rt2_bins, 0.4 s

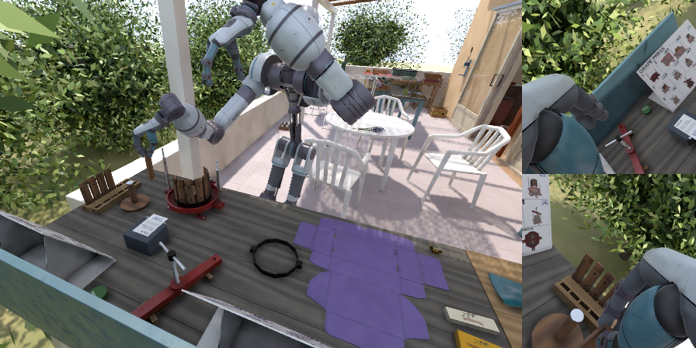R 819 -205 276, 7 -7 -99, 64 -76 10, 3, tips 22 47 153, 29 71 154, 6 69 154. L 693 202 633, 0 0 -100, -100 0 0, 119, tips 21 14 152, 30 -130 154, 6 -130 154. Base. Camera 1220 819 743, -66 -57 -49, -67 75 4

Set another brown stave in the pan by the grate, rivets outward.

0 95 185 138 128 128 153 255 128 128 128 128 128 128 128 128 128 128 128 128 128 128 128 0 128 128 128 128 128 128 128 128 128 128 128 128
